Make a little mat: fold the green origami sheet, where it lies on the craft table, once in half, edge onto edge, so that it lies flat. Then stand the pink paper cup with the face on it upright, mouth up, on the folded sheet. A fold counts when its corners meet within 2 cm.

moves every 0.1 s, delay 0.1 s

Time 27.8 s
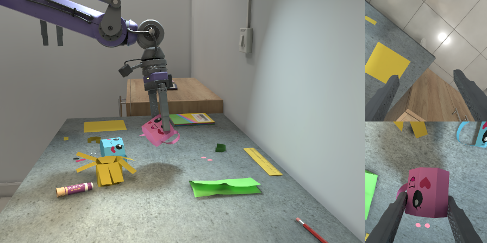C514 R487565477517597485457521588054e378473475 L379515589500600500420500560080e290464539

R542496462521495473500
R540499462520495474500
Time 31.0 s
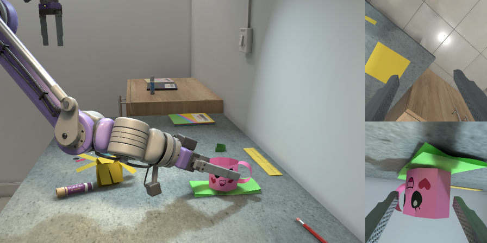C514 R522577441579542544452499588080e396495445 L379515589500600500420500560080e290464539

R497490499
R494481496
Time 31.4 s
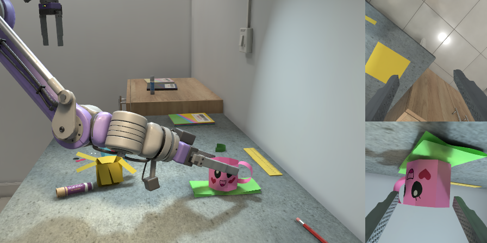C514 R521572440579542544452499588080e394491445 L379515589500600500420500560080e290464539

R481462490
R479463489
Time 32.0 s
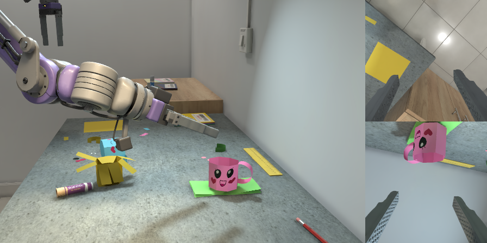C514 R509550434579542544452500588080e381474446 L379515589500600500420500560080e290464539

hold
hold
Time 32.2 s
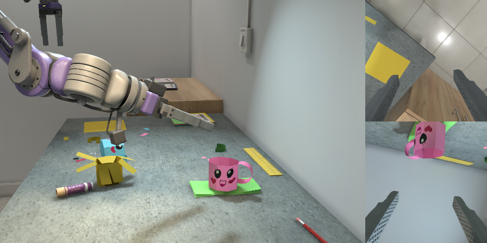C514 R507547433579542544452499588080e379473447 L379515589500600500420500560080e290464539

hold
R500500500
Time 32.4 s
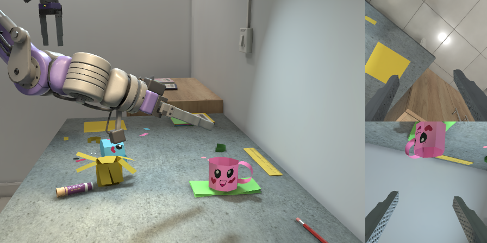C514 R507547433579542544452499588080e379472447 L379515589500600500420500560080e290464539

hold
hold
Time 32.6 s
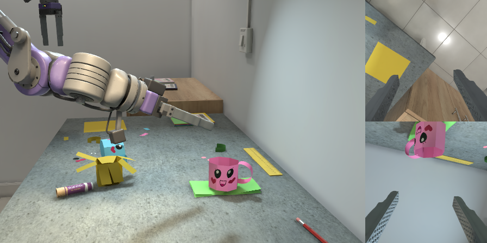C514 R507547433579542544452499588080e379472447 L379515589500600500420500560080e290464539

hold
hold
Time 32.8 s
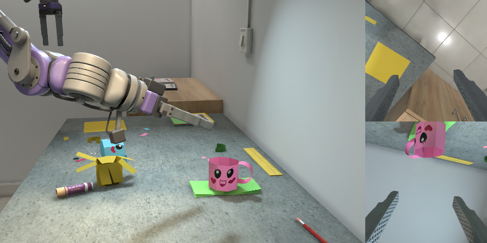C514 R507547433579542544452499588080e379472447 L379515589500600500420500560080e290464539

hold
hold
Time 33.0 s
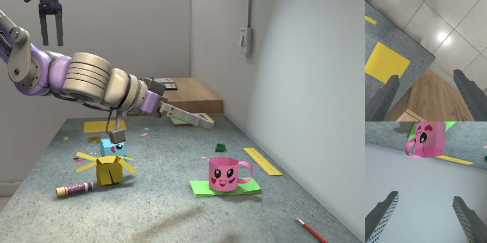C514 R507547433579542544452499588080e379472447 L379515589500600500420500560080e290464539

done
